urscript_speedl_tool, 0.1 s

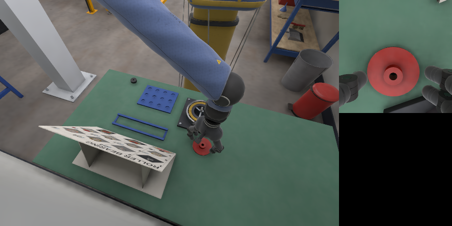R 149 663 291, 0 100 1, -71 0 71, 79, tips 0 -51 177, 15 50 178, -15 50 178. Base. Camera 707, 0 83 56, 100 0 0

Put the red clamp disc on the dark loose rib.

speedl(in_tool([0.003, -0.006, 0.041, 0.00, 0.00, 0.00]), a=5)
rq_move(137)
set_thumb([0.000, 0.029, -0.006])
set_index([0.000, -0.021, -0.001])
set_middle([0.000, -0.021, -0.001])
set_base([0.000, 0.000, 0.00])
